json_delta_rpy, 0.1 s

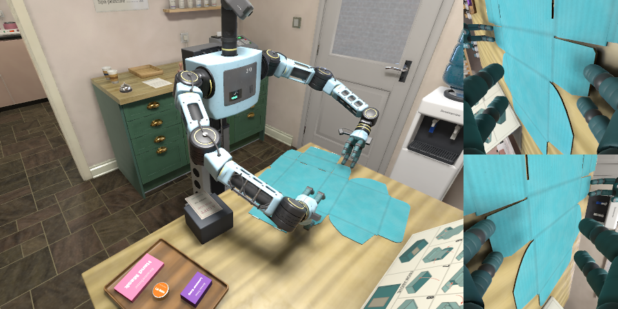R 577 -155 59, -7 84 -54, -4 54 84, 77, tips 18 -50 131, 19 43 131, -19 43 131, -19 -48 131. L 546 197 60, 7 -84 -54, -5 54 -84, 73, tips 19 47 131, 19 -42 131, -19 -42 131, -19 46 131. Base. Camera 812 -764 663, -58 60 -55, 72 70 -1

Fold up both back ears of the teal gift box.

{"right": {"position": {"x": -1.0, "y": 3.9, "z": 8.8}, "grip": 0.56, "thumb": {"thumb_x": -0.2, "thumb_y": 1.1, "thumb_z": 0.0}, "ring": {"ring_x": 0.0, "ring_y": 1.3, "ring_z": -0.3}}, "left": {"position": {"x": 0.1, "y": -4.9, "z": 9.1}, "grip": 0.48, "index": {"index_x": 0.0, "index_y": 1.5, "index_z": 0.0}, "middle": {"middle_x": 0.0, "middle_y": 1.5, "middle_z": 0.0}, "ring": {"ring_x": 0.0, "ring_y": -1.1, "ring_z": 0.0}}}
